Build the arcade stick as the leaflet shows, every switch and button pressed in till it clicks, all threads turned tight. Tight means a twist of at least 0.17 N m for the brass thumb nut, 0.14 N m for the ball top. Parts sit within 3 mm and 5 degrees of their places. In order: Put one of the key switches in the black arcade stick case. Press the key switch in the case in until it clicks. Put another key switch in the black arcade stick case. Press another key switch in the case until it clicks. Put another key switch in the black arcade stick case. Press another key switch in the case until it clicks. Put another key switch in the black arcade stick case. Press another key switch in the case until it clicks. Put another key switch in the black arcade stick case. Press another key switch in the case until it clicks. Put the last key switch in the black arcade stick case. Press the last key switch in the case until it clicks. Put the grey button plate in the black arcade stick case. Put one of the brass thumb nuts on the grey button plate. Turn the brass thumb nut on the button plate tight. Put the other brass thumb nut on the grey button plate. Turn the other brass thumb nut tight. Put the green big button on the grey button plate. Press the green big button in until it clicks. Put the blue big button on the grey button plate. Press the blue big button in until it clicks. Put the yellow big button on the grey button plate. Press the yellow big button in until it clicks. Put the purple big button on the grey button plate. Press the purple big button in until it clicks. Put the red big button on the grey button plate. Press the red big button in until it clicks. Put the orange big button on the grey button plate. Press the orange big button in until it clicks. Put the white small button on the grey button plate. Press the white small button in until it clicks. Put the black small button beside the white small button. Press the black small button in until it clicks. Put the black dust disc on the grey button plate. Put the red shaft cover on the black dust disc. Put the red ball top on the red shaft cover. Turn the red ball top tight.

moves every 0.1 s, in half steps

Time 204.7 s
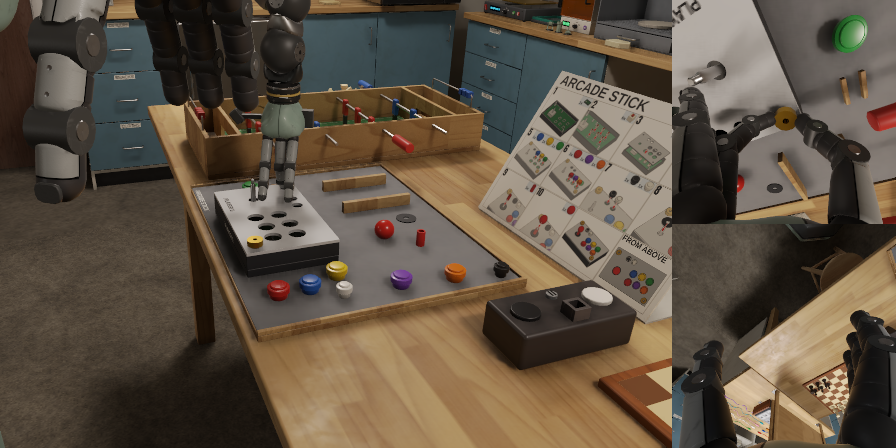C526 R479525327501600499524500597126t500425645i523574647m500574647r477574647e411438297 L481611523500600502513498599017t500520645i523414642m500485647r477418644e433494556

L498496500500498500500t500500501i500499500m500501500r500496498
L498496500500490500500t500501500m500499500
L498498500500480500500
L498498500500458500500t500501499m500500499
L498498500500426500500i500498499m500500499r500499499
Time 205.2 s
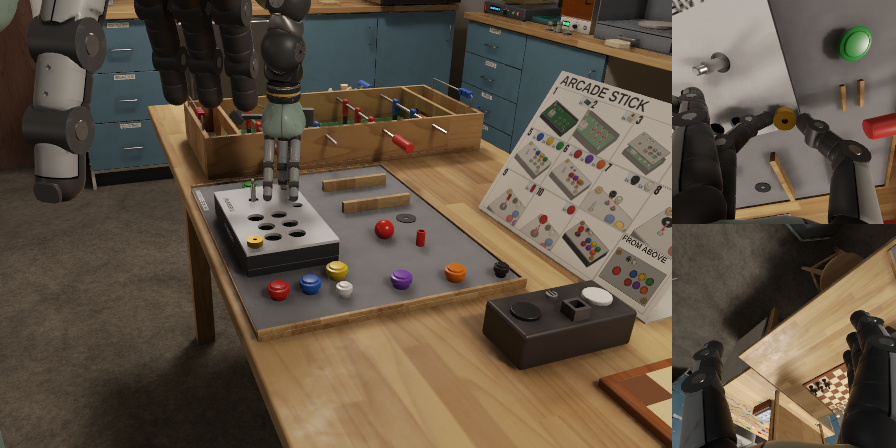C526 R479525327501600499524500597126t500425645i523574647m500574647r477574647e411438297 L481611523500600502496498600021t500522645i523415643m500482647r477414641e433494556

L500498500500404500500t500505500m500497500
L500498498500398500500t500505500m500497500
L498498498500396500500t500504500
L498498500500398500500t500501500i500492494m500497500r500492495
L498498500500398500500t500499500i500489492r500489493
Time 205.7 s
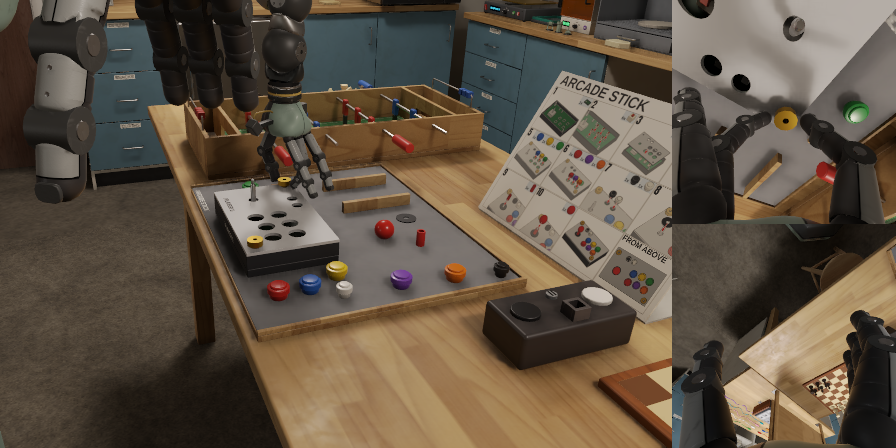C526 R479525327501600499524500597126t500425645i523574647m500574647r477574647e411438297 L482611523500600502417499555030t500526645i523412641m500479647r477412640e433495556

L498498500500398500500t500498500i500492494r500488492
L498498500500398500500i500492493r500491493
L498498500500396500500i500494494
L496498500500396500500i500494495r500497497
L496498500500396500500r500497497
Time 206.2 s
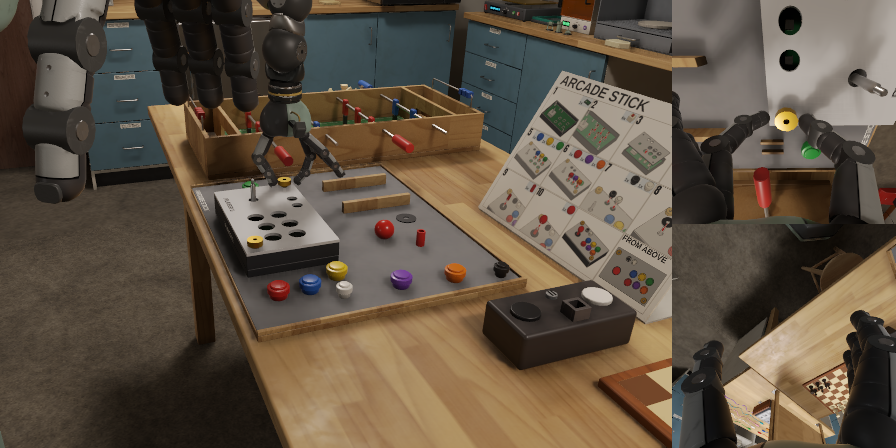C526 R479525327501600499524500597126t500425645i523574647m500574647r477574647e411438297 L482611524500600502407500463029t500525645i523399631m500477647r477400632e433495556

L496498500500418500500
L498498500500462498500r500496496
hold
L496498498500500500500r500497498
hold
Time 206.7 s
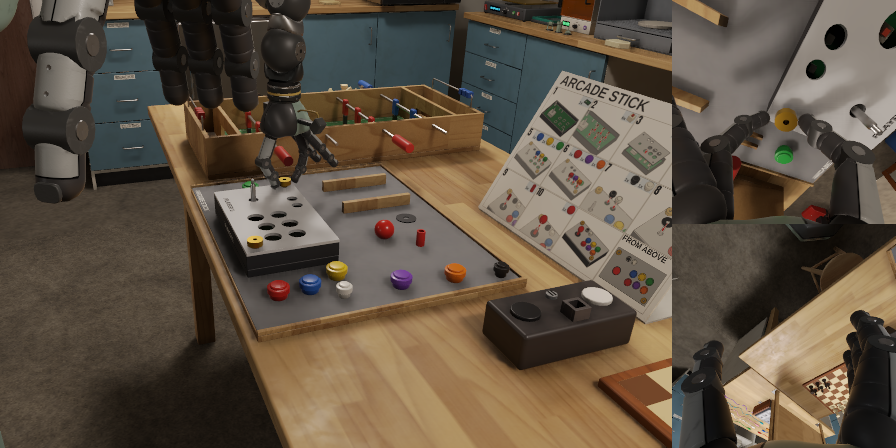C526 R479525327501600499524500597126t500425645i523574647m500574647r477574647e411438297 L482611524500600501427501432029t500524645i523398629m500477647r477400631e433494556

Lr500497497
L498498500500502500500t500497500m500505499
L498498500500506500500t500496500m500506499r500499499
L496498500500520500500t500496500
L496498500500538500500t500496500m500505500
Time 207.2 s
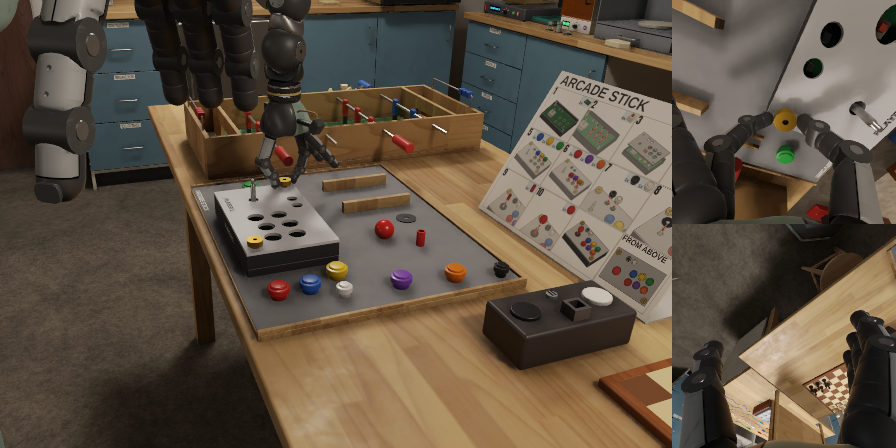C526 R479525327501600499524500597126t500425645i523574647m500574647r477574647e411438297 L481611524500600501422501437022t500522645i523398629m500482646r477397629e433494556

L498498500502564500500t500501500m500504500
L498498498502594498500t500498499m500504499
L498498498500612500500t500492497i500502502m500512495r500505504
L498498498500616500500t500485495i500506505m500519491r500506505
L498498498500616500500t500485494i500506505m500521490r500506505
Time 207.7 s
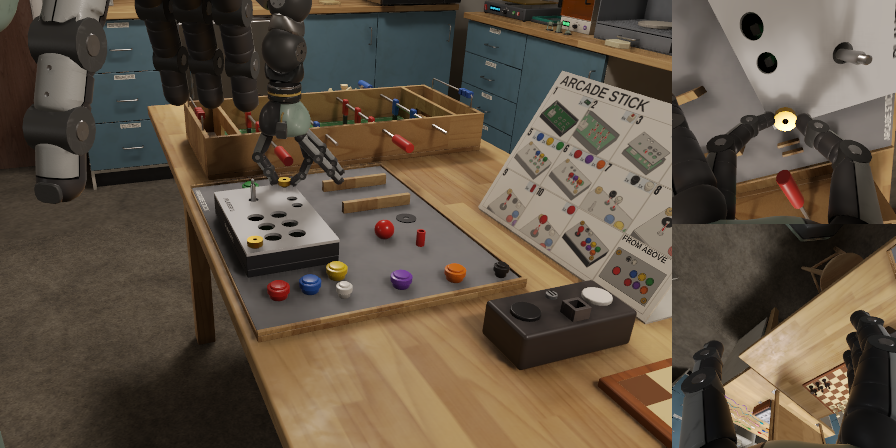C526 R479525327501600499524500597126t500425645i523574647m500574647r477574647e411438297 L482611524500600502402500518018t500521644i523399631m500484646r477401632e433495556

L496496498500618500500t500485495i500507505r500506505
L496496498500618500500i500506505m500521491r500506505
L496496498500618500500i500507505r500507505
L496496498500618500500i500507504r500507504
L496498498500620498500i500505503r500507504
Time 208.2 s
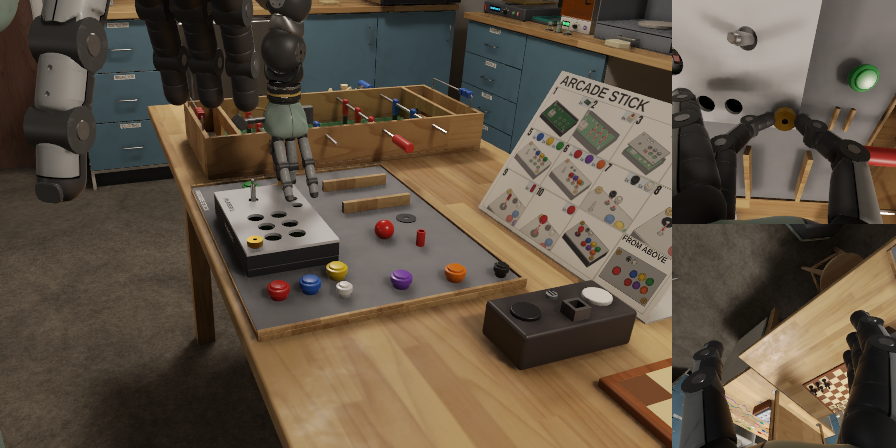C526 R479525327501600499524500597126t500425645i523574647m500574647r477574647e411438297 L481611523500600502471498596018t500520644i523411640m500484646r477410639e433495556

L496498498500592498500r500507504
L496496500502544500500r500507504
Lr500507504
L498498500500500500500
hold
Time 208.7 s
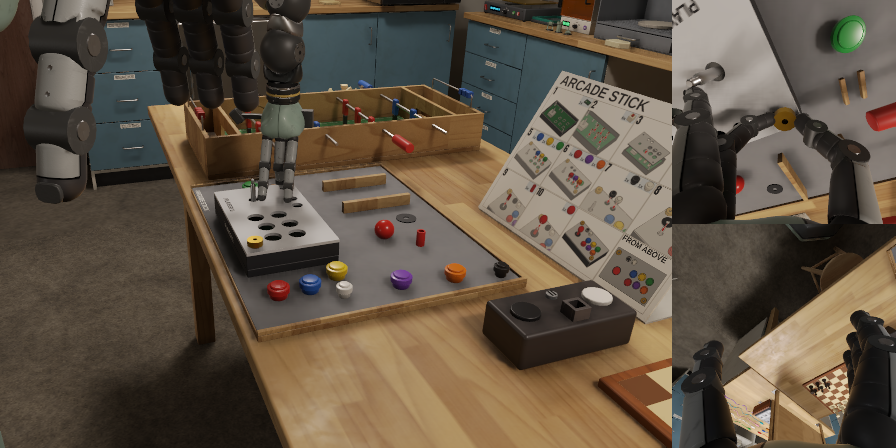C526 R479525327501600499524500597126t500425645i523574647m500574647r477574647e411438297 L481611523500600502514498599018t500520644i523416643m500484646r477420644e433495556

hold
L498496500500498500500t500493498i500497498m500511496
L498496498500494500500t500501500i500499500m500501500r500499500
L498498498500486500500m500499500
L498498498500472500500t500501500
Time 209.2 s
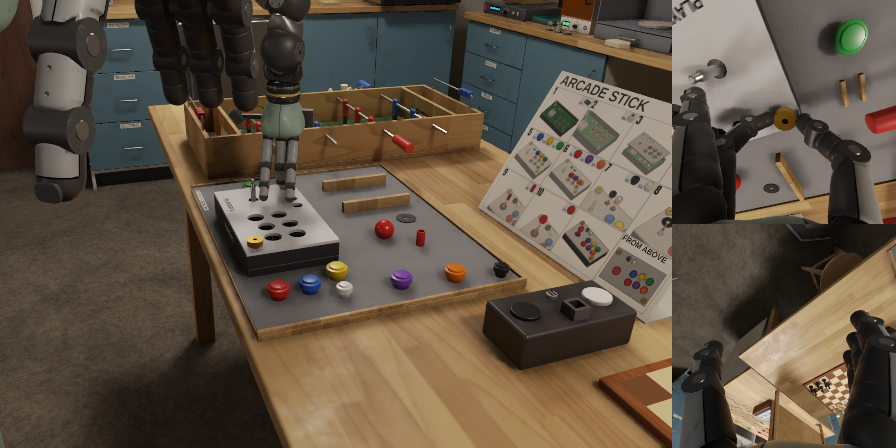C526 R479525327501600499524500597126t500425645i523574647m500574647r477574647e411438297 L481611523500600502508498600021t500521645i523416643m500483647r477419645e433495556

L498498500500440500500m500499500
L498498500500412500500t500501500m500499500r500499499
L498498500500400500500t500503500i500497498m500496500r500496498
L498498498500398500500t500504499m500496499
L500498498500398500500i500498499r500497498
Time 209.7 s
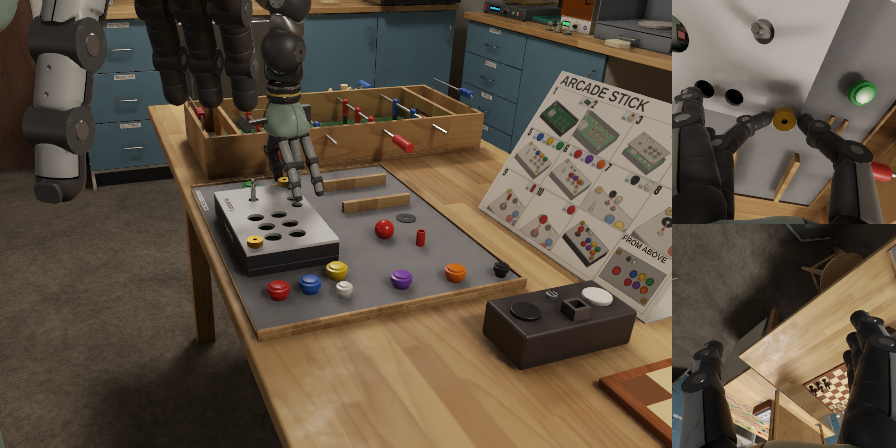C526 R479525327501600499524500597126t500425645i523574647m500574647r477574647e411438297 L481611523500600502436498577026t500524645i523414642m500479646r477416643e433495556

L498498500500398500500t500501500i500491494m500499500r500492495
L498498500500398500500t500499501i500490493r500487491
L498496500500396500500t500499501i500493495r500486490
L498498500500394500500i500495496
L498498500500396500500i500495496r500493494
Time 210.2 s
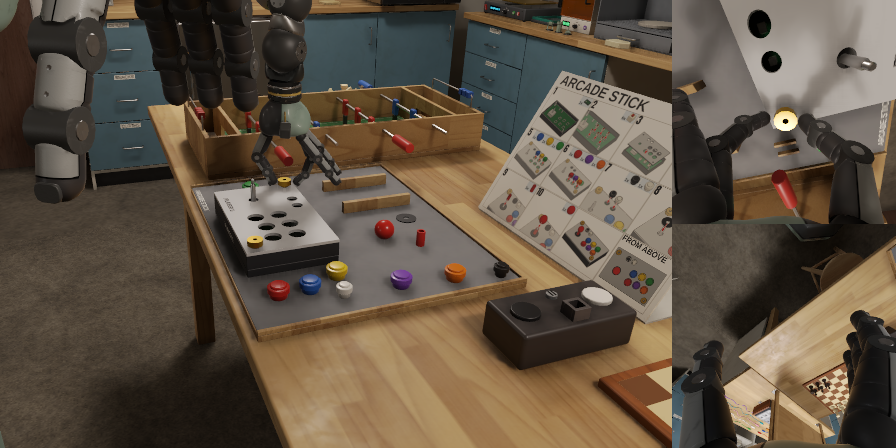C526 R479525327501600499524500597126t500425645i523574647m500574647r477574647e411438297 L482611524500600502401500490028t500524645i523405635m500478646r477402633e433495556

L496498500500398500500
L496498500500404500500r500497497
L498498500500440500500i500496496
L498498500500480500500i500496497r500499499
hold
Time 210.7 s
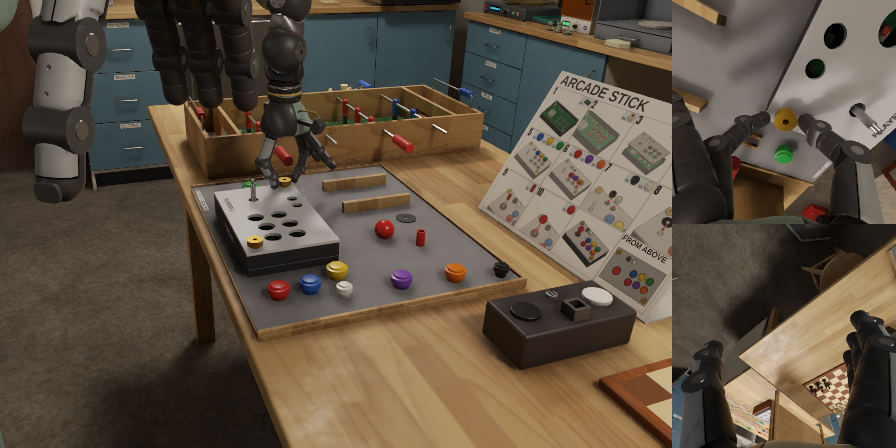C526 R479525327501600499524500597126t500425645i523574647m500574647r477574647e411438297 L481611524500600501427501432028t500524645i523400632m500478646r477398629e433494556

hold
L498496500500504498500t500498500m500501500
L498496500500512498500t500495500m500505500
L498498498502530500500t500495500
L498498498502550500500t500495500m500505500
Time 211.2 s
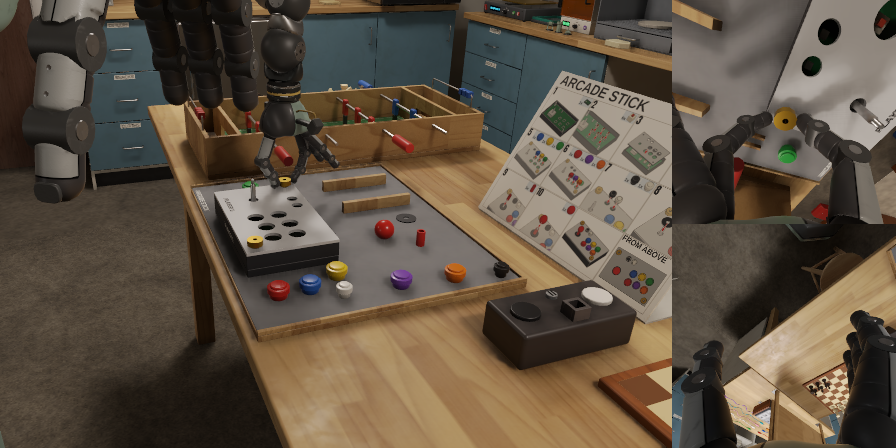C526 R478525327501600499524500597126t500425645i523574647m500574647r477574647e411438297 L481611524500600502420501440022t500521645i523398629m500481646r477398629e433494556

L500498498500578500500t500501500m500505500
L498498500500604500500t500496498m500505498
L498498500500616500500t500490496i500505504m500512495r500504503
L498498498500620500500t500483494i500506505m500519491r500506505
L498498498500620500500t500483494i500506505m500520491r500506505
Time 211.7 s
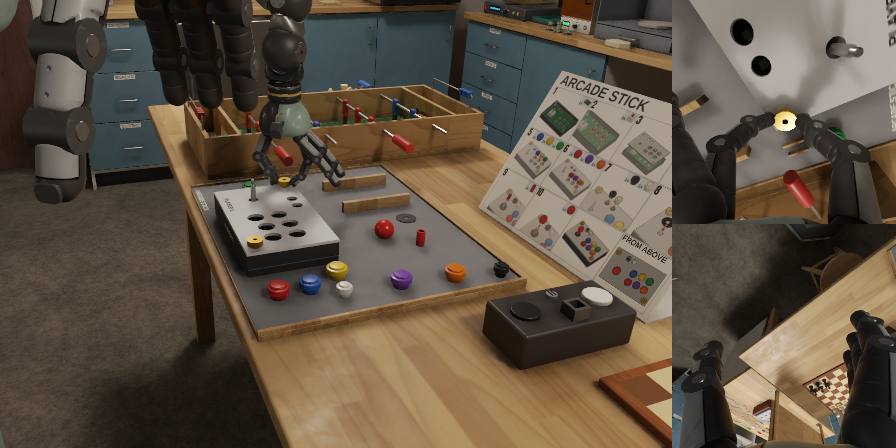C526 R479525327501600499524500597126t500425645i523574647m500574647r477574647e411438297 L481611523500600502404499529018t500520645i523401632m500484646r477401631e433495556

L498498498500618498500i500506505m500520491r500506505
L498498498500618498500i500506505r500506505
L498498498500616500500t500485494i500507505r500507505
L498498498502618500500i500507504r500507504
L498498498500610500500r500507504
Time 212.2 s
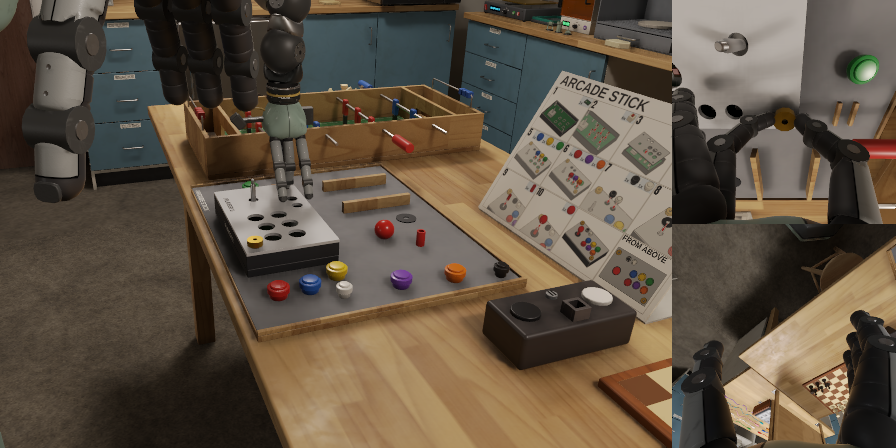C526 R479525327501600499524500597126t500425645i523574647m500574647r477574647e411438297 L481611523500600503482497598018t500519645i523411639m500484646r477410639e433495556

L498498498500570500500i500506503r500507504
Li500507504r500507504
Li500507504r500507504
Li500506503r500506503
Lt500489496i500503501m500516494r500503501
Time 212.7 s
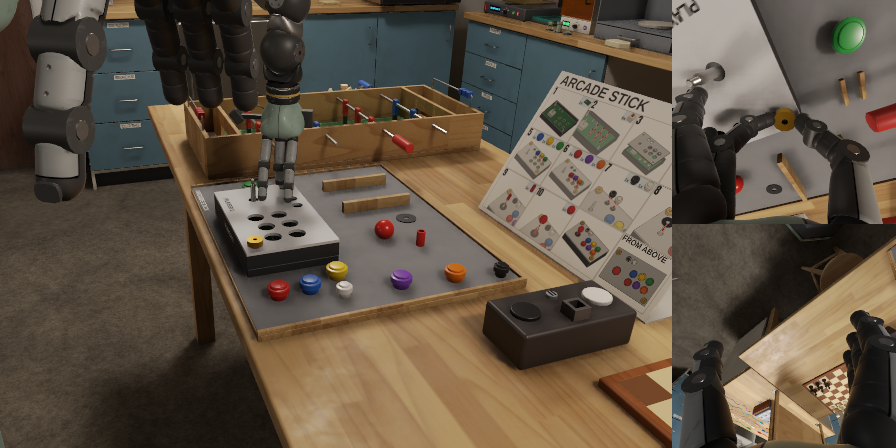C526 R479525327501600499524500597126t500425645i523574647m500574647r477574647e411438297 L481611523500600503513497599018t500519645i523419644m500484646r477420644e433495556

Lt500496499i500499499m500505498r500499499
L498496498500494498500t500501500i500496498m500499500r500496498
L498498498500484500500
L498498500500472500500t500501500
L498498500500442500500m500499500
